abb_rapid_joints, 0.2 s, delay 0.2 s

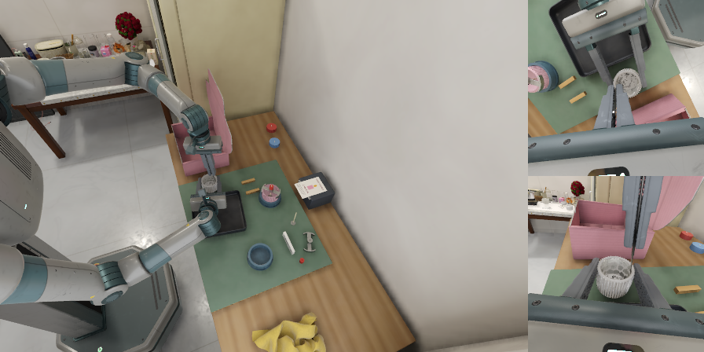R joints 12 -6 -13 85 -119 68 -72, 580 129 54, 23 91 -34, 97 -25 1, 65. L joints 68 34 -83 104 68 -80 -44, 594 116 125, 9 -12 -99, -91 39 -13, 3. Torso joints 823. Base. Camera 488 -554 989, 27 54 -80, 92 -38 6
T_ROB_R: MoveAbsJ [11.9,-6.3,-12.6,85.2,-119.0,67.5,-72.3], vmax, fine, tool0;
T_ROB_R: g_MoveTo 64.6;
T_ROB_L: MoveAbsJ [67.9,33.7,-83.4,103.8,68.2,-80.2,-44.1], vmax, fine, tool0;
T_ROB_L: g_MoveTo 3.4;
Set_torso [822.7];
Set_base [0.0,0.0,0.0];

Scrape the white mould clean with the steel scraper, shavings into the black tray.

T_ROB_R: MoveAbsJ [11.9,-6.2,-12.9,84.9,-119.4,68.0,-72.1], vmax, fine, tool0;
T_ROB_R: g_MoveTo 55.6;
T_ROB_L: MoveAbsJ [64.6,33.3,-84.8,101.1,65.5,-75.6,-49.8], vmax, fine, tool0;
T_ROB_L: g_MoveTo 0.0;
Set_base [-0.1,-0.1,0.0];
